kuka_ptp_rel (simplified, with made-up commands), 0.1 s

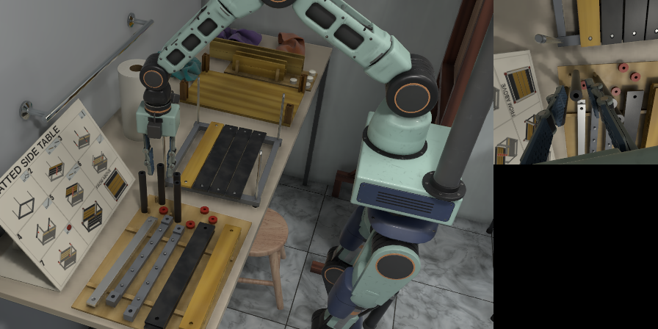R joints -6 52 3 87 -3 41 90, 587 77 134, 0 0 -100, -99 -17 0, 37. Torso joints 444. Camera 135 1094 1049, 17 -76 -63, -96 -27 7

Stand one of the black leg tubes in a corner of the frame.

GRIP(13.8)
